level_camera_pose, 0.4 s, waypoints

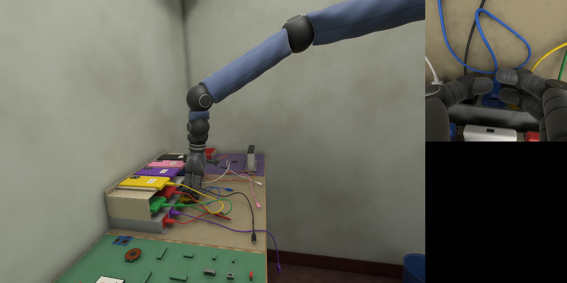R -87 375 735, -12 99 8, -22 5 -97, 6, tips 0 -16 159, 15 9 161, -15 15 160. Base. Camera 1200, -1 23 97, 100 5 0
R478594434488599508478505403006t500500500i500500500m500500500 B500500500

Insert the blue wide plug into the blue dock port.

R477594434487599509478506403000t500509495i500491495m500492496
